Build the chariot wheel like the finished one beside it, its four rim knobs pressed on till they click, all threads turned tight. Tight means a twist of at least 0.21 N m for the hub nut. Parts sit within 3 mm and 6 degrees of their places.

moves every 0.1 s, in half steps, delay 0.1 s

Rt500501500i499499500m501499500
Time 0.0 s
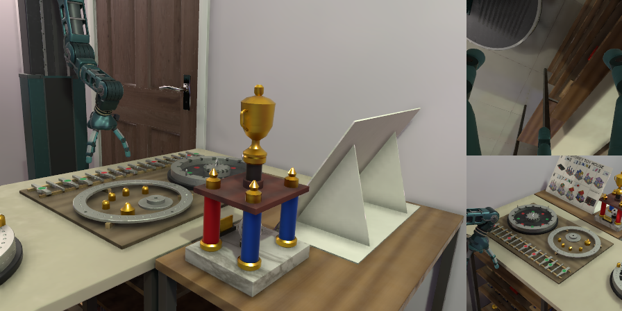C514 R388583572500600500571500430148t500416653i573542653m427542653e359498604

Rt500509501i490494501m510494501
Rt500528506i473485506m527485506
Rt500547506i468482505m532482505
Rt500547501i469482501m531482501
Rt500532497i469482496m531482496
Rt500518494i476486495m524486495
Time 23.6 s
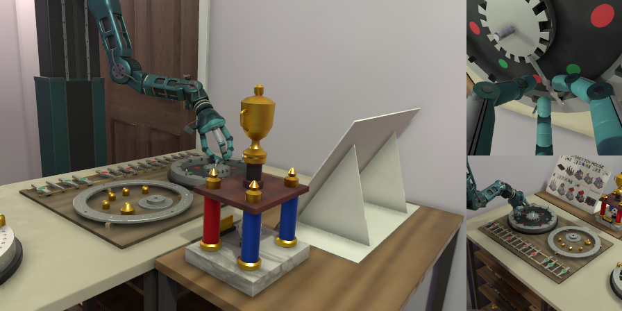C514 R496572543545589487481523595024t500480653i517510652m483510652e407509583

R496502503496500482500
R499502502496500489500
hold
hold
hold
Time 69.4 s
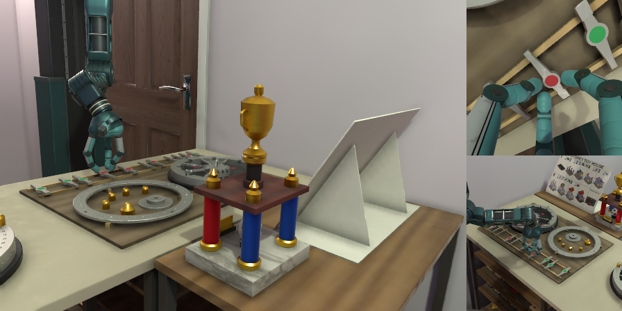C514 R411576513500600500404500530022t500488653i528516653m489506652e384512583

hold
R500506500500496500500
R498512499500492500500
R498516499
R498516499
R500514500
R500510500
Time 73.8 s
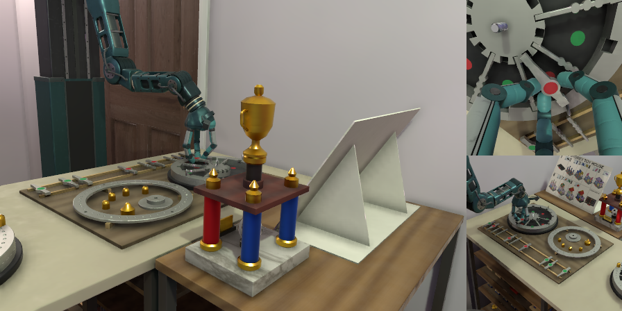C514 R477573538500600500403500523018t500487652i523513655m489506653e404509577

R502500501500504509500
R502502501498506517500
R502502501
R502506501
R499508502501500503500
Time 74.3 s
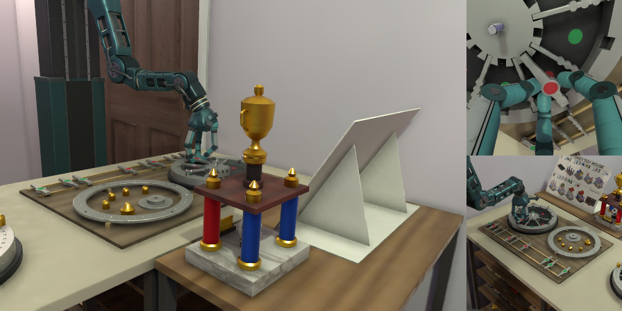C514 R477573538492600499404493526018t500487652i523513655m489506653e407508576

R500506500
R500506500500500500500
R500506500
hold
R502502501
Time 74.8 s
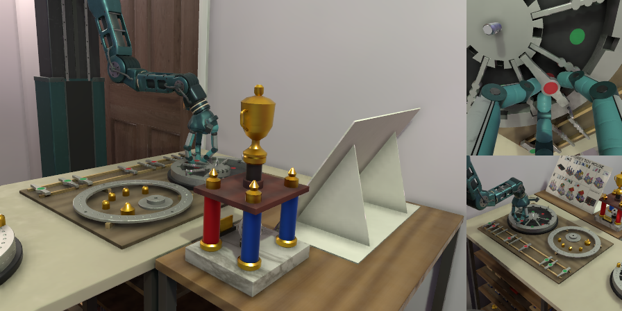C514 R477575539492600499404492526018t500487652i523513655m489506653e408508576

hold
hold
Rt500501501i505503500m498501500
Ri506504500m496502500
Rm495503500
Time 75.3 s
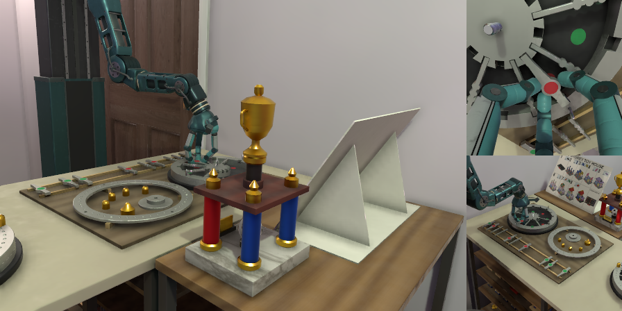C514 R477575539492600499404492526021t500488653i526515655m488507653e408508576

Rt500501501m498501500
Rt500501500i500500501m501500500
R498500499t500500499i498499501m503498501
Ri497498500m502499500
Rt500499499i497498500
Rt500499499i499500500
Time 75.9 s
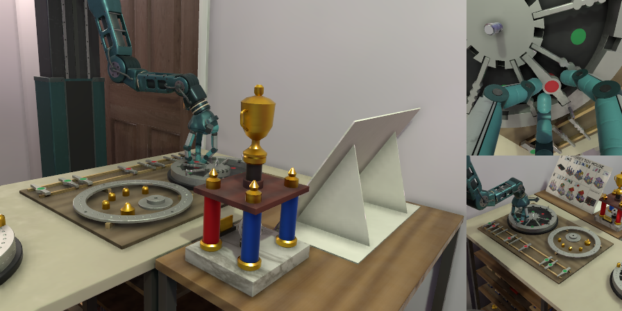C514 R477575539492600499404492525023t500488653i527516655m487507653e408508576

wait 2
Rt500501500
R500496500t500501501i501501499m499500500
R500482500
R498466504
R492454525501496498500i501501499
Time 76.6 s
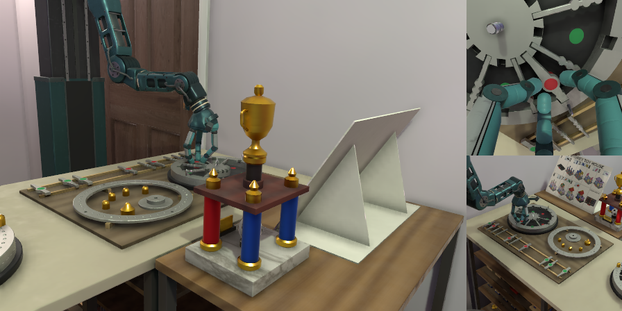C514 R477573539492600499404492526022t500488653i527515654m487507653e407508576

R484452550501490498500i501501499m499500500
R477466578502484496500i501501499
R472482596503480495500i501501499
R468496605503478495500
R468504603503480495500
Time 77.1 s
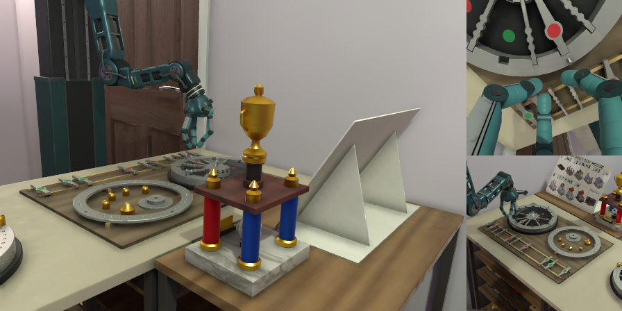C514 R472564556496600499401496513023t500488653i528516653m487508653e398511583

R472516591503482495500
R477528578502484496500
R483540556502488496500
R489544535501492498500
R495542515
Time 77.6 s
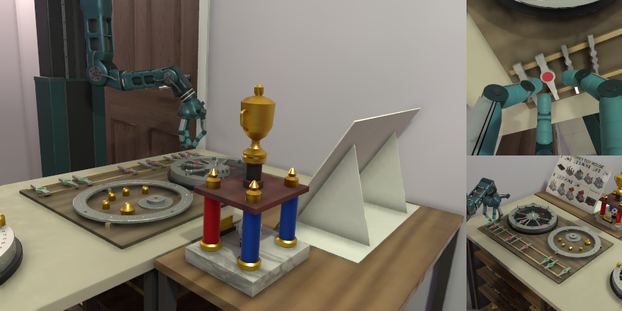C514 R466569575499600499400499500024t500488653i528516653m487508653e384513589

R499534506
R500518500
hold
hold
R500500500
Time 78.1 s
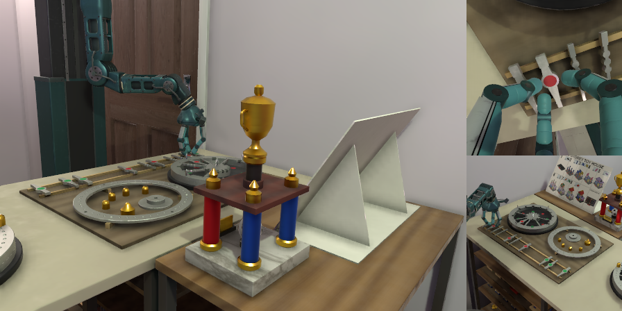C514 R465576577500600500400500498024t500488653i528516653m487508653e383513589

hold
R502506501
R502510501501500498500
R502514501
R500516500
R500516500
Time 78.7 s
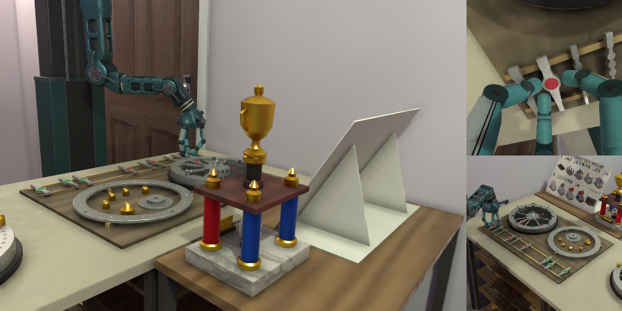C514 R466578577500600500400500498024t500488653i528516653m487508653e383513589

R500512500
hold
hold
hold
Ri494497501m503498500
hold
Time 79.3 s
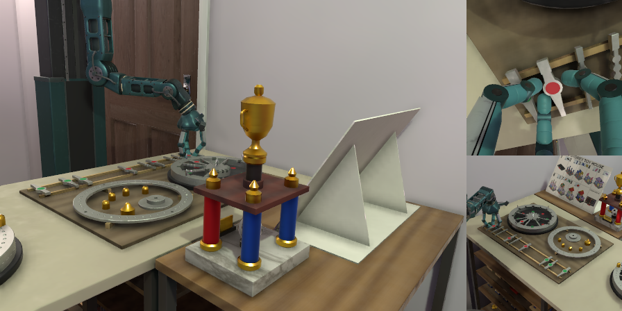C514 R466580577500600500400500498024t500488653i528516653m487508653e384513589

Ri494496500
Ri492495498
Ri491495498m502499499
Rt500500499m503499498
Rt500501498m503498497
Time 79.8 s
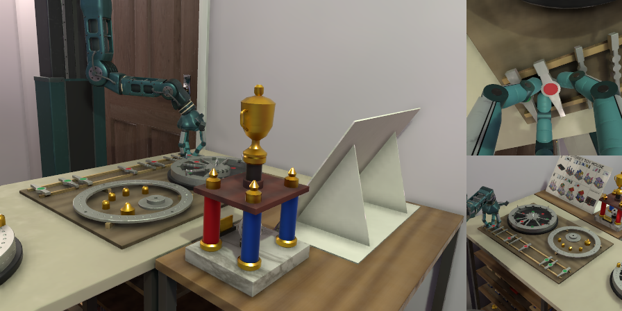C514 R466580577500600500400500498019t500487653i523513654m488507653e384513589

Rt500502498m504498497
Rt500503499m505497497
Rm506497497
hold
hold
R501480498497498501500
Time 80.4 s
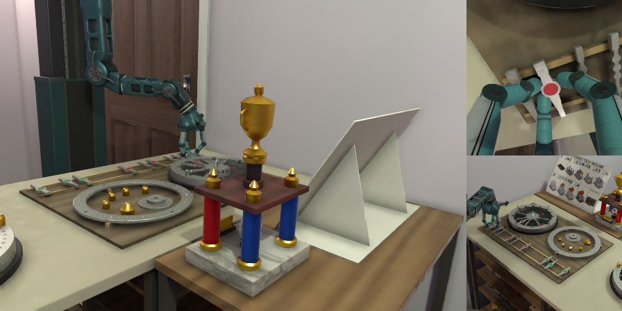C514 R466580577500600500400500498018t500488652i523513654m489507652e384513589

R500460496491490500500
R504448488477470502500
R505448478463450506500
R508452471454436511500
R510464467450430515500
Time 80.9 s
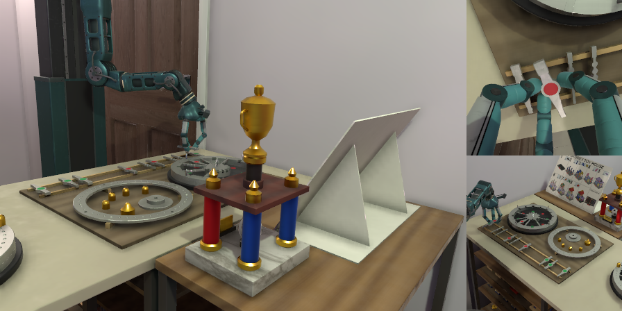C514 R466571574500599485402497479018t500488652i523513654m489506652e384513589

R509474464449426521500
R508478462449424526500
R508482462453424528500
R508486462455424531500
R507488459458422535500
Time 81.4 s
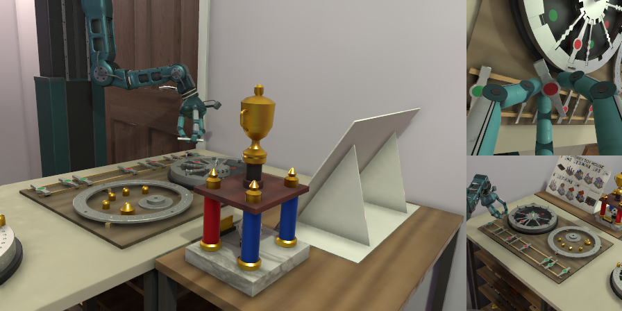C514 R468563564507583445438460432018t500488652i523513654m489506652e388513589

R508490457461422538500
R508494453464422540500
R509496451468422542500
R510496449473422545500
R510498445477422546500
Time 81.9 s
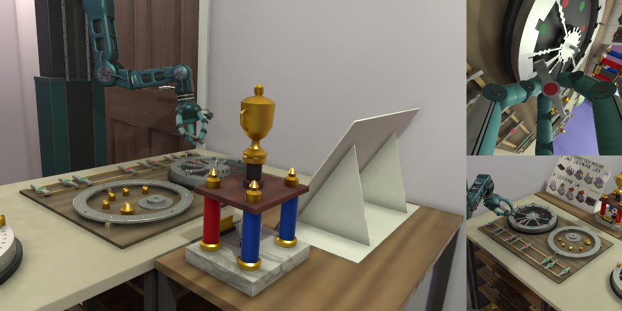C514 R471561553525568431501428430018t500488652i523513654m489506652e391512588

R510500440483420547500
R513498439489420548500
R513498439495418549500
R514498437499418547500
R514498436501416543500
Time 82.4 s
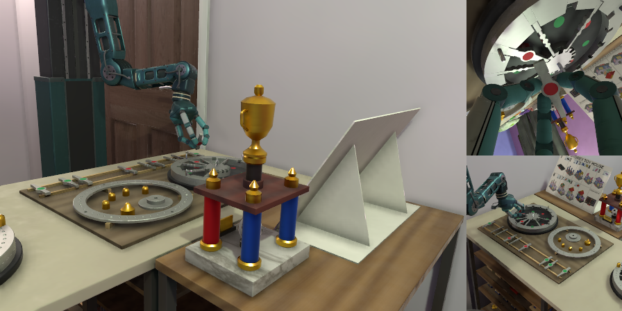C514 R474561537543574448574438474018t500488652i523513654m489506652e400511584

R514496436502414541500
R513498439500414540500
R513498444499414538500
R513502448499412538500
R512504450497412537500
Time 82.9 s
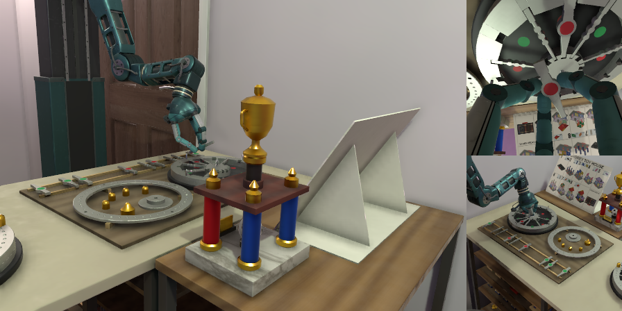C514 R478561521540590483587469540018t500488652i523513654m489506652e413505572

R512508454495412536500
R512512459494414535500
R512518463493420532500
R509520469492426529500
R507526477493436523500
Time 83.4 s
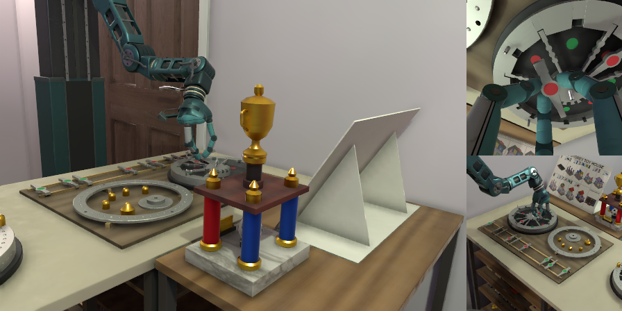C514 R480563511517599501545492589018t500488652i523513654m489506652e424497562

R505530482494448517500
R503534490496470509500
R499532497498488504500
R501520503
hold
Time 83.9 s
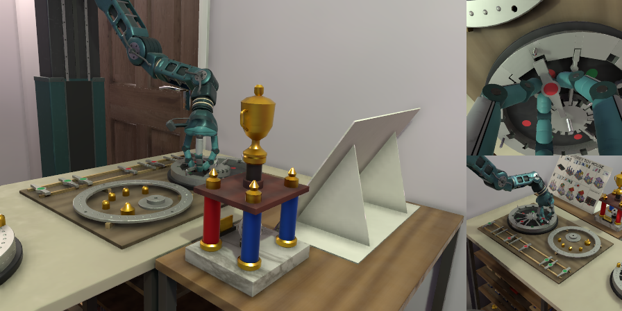C514 R481572506500600500502500600018t500488652i523513654m489506652e429492558

R500500500
hold
hold
hold
R503504499499498506500
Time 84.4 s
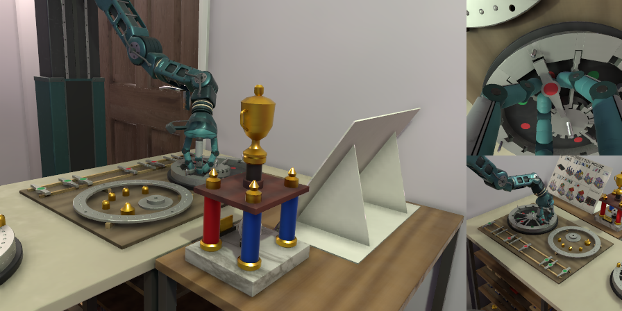C514 R480573506500600500502500600018t500488652i523513654m489506652e429492558

R503508499499498511500
R503508499500500509500
R500508500
R500508500
R500506500
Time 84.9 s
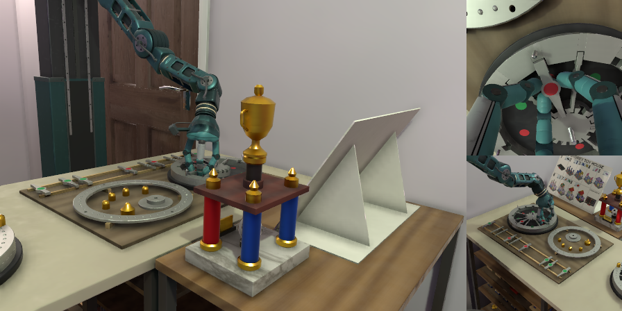C514 R481575506494600500502500600018t500488652i523513654m489506652e435487556

hold
hold
R500502500
hold
R500500500
